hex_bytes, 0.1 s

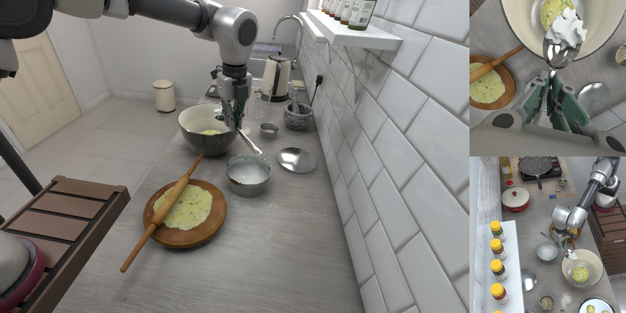R 11 329 571, 2 100 4, 88 -3 47, 9. Camera 515, 3 63 78, 100 -5 0

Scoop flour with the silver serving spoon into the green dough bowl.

8CD8387F78017A374AFF5
